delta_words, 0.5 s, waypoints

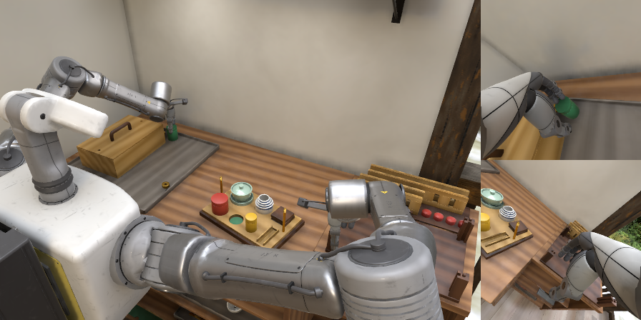R 229 691 668, 0 100 0, 41 0 91, 70, tips 12 8 134, 25 94 136, 6 94 135, -11 94 131. L -305 782 1388, 0 100 3, 16 3 -99, 54, tips 13 -16 134, 26 -86 136, 7 -86 136, -11 -44 71. Base. Camera 866, -1 57 82, 100 2 0

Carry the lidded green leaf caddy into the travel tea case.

R up 1 near 1 tipaway 0 open 1t500499500m500500500r500500500 L left 5 down 16 away 26 tipaway 0 close 1t500500500i499500500r500500500 B500500500
